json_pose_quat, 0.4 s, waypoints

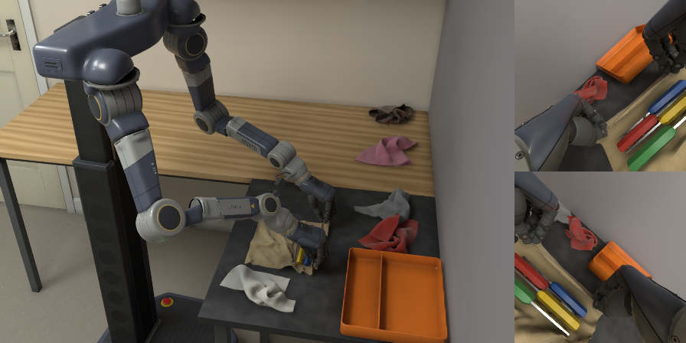R 543 -51 43, 15 6 -99, 95 25 16, 0, tips 14 40 125, 20 50 126, 4 50 125, -12 47 122, -28 49 110. L 531 131 43, 17 -4 -99, -98 11 -17, 0, tips 13 -40 125, 18 -52 126, 5 -50 125, -13 -47 122, -28 -49 109. Base. Camera 761 -1295 1129, -25 81 -54, 96 29 -1
{"right": {"position": [0.543, -0.051, 0.043], "rotation": [0.041, 0.608, 0.790, 0.071], "gripper": 0.000, "thumb": [0.014, 0.040, 0.125], "index": [0.020, 0.050, 0.126], "middle": [0.004, 0.050, 0.125], "ring": [-0.012, 0.047, 0.122], "little": [-0.028, 0.049, 0.110]}, "left": {"position": [0.531, 0.131, 0.043], "rotation": [0.048, -0.664, 0.742, -0.072], "gripper": 0.000, "thumb": [0.013, -0.040, 0.125], "index": [0.018, -0.052, 0.126], "middle": [0.005, -0.050, 0.125], "ring": [-0.013, -0.047, 0.122], "little": [-0.028, -0.049, 0.109]}, "base": [0.000, 0.000, 0.000]}

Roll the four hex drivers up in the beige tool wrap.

{"right": {"position": [0.541, -0.051, 0.045], "rotation": [0.047, 0.611, 0.786, 0.081], "thumb": [0.018, 0.063, 0.115], "index": [0.019, 0.038, 0.121], "middle": [0.005, 0.044, 0.123]}, "left": {"position": [0.529, 0.132, 0.044], "rotation": [0.055, -0.664, 0.742, -0.075], "thumb": [0.018, -0.064, 0.116], "index": [0.019, -0.038, 0.120], "middle": [0.005, -0.045, 0.123]}}
